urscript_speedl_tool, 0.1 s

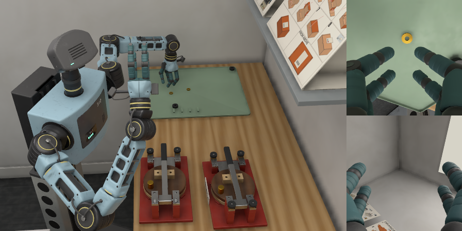R -101 602 1042, -3 -75 66, 3 -66 -75, 99, tips 19 -58 131, 19 58 131, -19 58 131, -19 -58 131. L -29 1205 1777, -8 99 -6, 60 0 -80, 25, tips 19 21 131, 19 -21 131, -19 -21 131, -19 21 131. Base. Camera 1282, 0 63 78, 100 0 0

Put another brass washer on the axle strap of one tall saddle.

speedl(in_tool([0.000, 0.000, 0.000, 0.00, 0.00, 0.00]), a=5) # right
rq_move(28) # right
set_thumb([0.000, 0.000, 0.000]) # right
set_index([0.000, 0.000, 0.000]) # right
set_middle([0.000, 0.000, 0.000]) # right
set_ring([0.000, 0.000, 0.000]) # right
speedl(in_tool([-0.011, 0.013, 0.096, 0.00, 0.00, 0.00]), a=5) # left
rq_move(196) # left
set_thumb([0.000, 0.000, 0.000]) # left
set_index([0.000, 0.000, 0.000]) # left
set_middle([0.000, 0.000, 0.000]) # left
set_ring([0.000, 0.000, 0.000]) # left
set_base([0.000, 0.000, 0.00])
